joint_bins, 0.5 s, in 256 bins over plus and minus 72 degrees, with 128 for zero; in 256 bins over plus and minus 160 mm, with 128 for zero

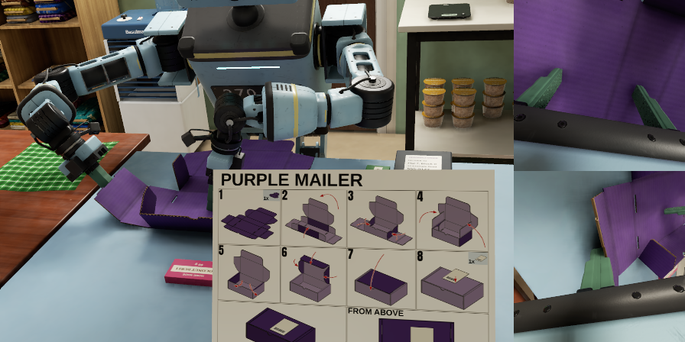R joints 115 58 -77 92 115 -74 -149, 563 -251 46, 1 59 -80, 2 80 59, 0. L joints 120 19 -84 95 89 -80 -15, 518 -7 17, 0 -25 -97, -100 1 0, 101. Torso joints 252. Base. Camera 1637 421 695, -85 -25 -47, -23 97 -10

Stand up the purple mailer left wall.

131 127 132 128 139 129 129 0 128 128 128 128 128 128 128 235 128 128 128 128
